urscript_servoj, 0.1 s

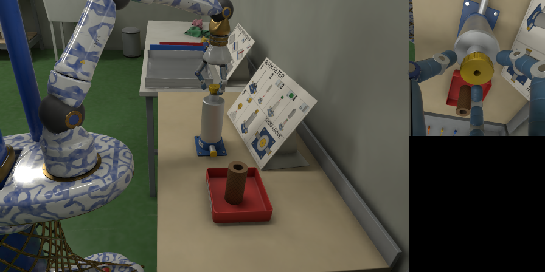R joints -42 27 -25 82 11 73 32, 514 201 250, 1 0 -100, 96 -28 1, 57, tips 0 -37 146, 31 18 146, -31 18 146. Torso joints 563. Base. Camera 271 -787 691, 18 82 -54, 98 -18 6
servoj([-0.7270, 0.4677, -0.4399, 1.4374, 0.1978, 1.2759, 0.5558])
rq_move(153)
set_thumb([0.000, -0.037, 0.146])
set_index([0.031, 0.018, 0.146])
set_middle([-0.031, 0.018, 0.146])
set_torso([0.563])
set_base([0.000, 0.000, 0.0000])

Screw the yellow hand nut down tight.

servoj([-0.6795, 0.4586, -0.3714, 1.4390, 0.1675, 1.2691, 0.0896])
set_middle([-0.032, 0.019, 0.146])
set_torso([0.564])
